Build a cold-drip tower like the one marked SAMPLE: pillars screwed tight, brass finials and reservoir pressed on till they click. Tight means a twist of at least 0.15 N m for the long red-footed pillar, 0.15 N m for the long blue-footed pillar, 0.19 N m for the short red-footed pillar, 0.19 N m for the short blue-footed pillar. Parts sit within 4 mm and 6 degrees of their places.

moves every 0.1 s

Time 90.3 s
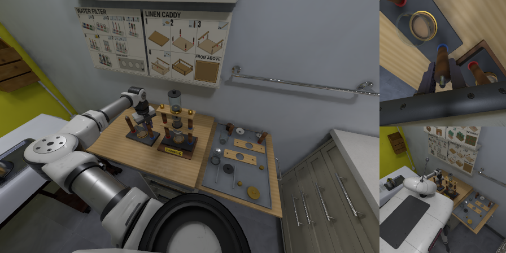C547 R440640378499600500574501567024e422568290 E504547

hold
hold
R500500500500497500500
R500500500501479500500
R500500500501459500500
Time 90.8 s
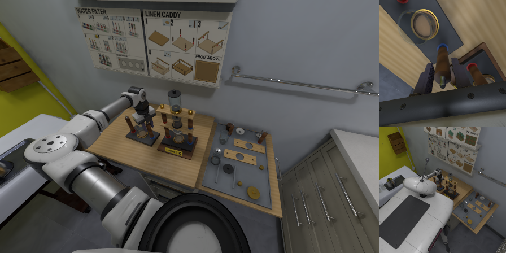C547 R439641378499600500565500576034e422568290 E504547

R500500500500449500500
R500500501500448500500
R500500501500448500500
R500500500500448500500
R500499500500448500500e501497501
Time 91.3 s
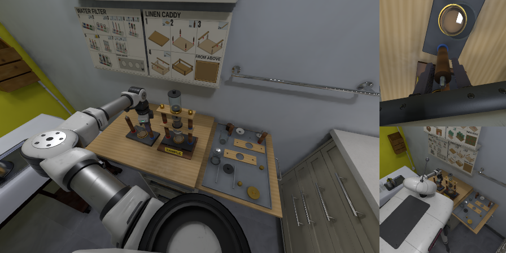C547 R439641378499600500474499597034e423565291 E504547

R500500500500451500496
R500500500500470500500
R500500500500490500500
hold
R500500500500500500500
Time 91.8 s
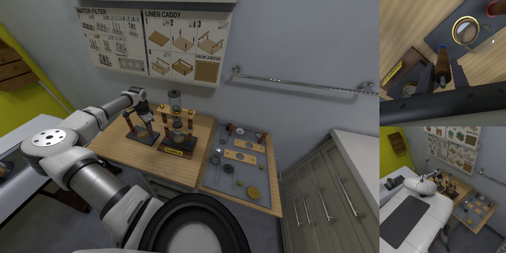C547 R439640378499600500434499575030e423564291 E504547

R500500500500500500496
hold
R500500500500500500496
hold
R500500500500500500496
hold
R500500500500500500496
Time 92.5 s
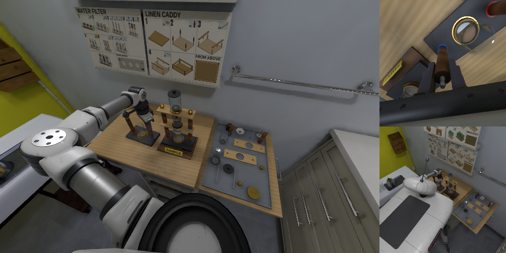C547 R439640378499600500433499575024e423564291 E504547

R500500500500504500500
R500502500500522500500
R500503500500541500500
R500503500500550500500
R500503500500553500500
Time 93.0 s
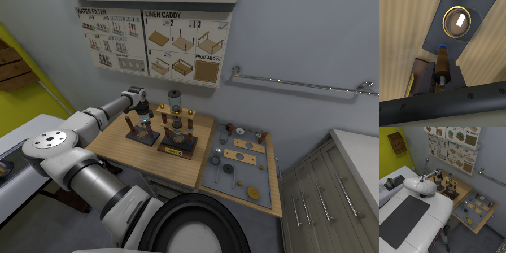C547 R439640378499600500478499598024e422566291 E504547

R500503500500553500500
R500503500500553500500
R500503500500553500500
R500503500500549501500
R500502500500531501500
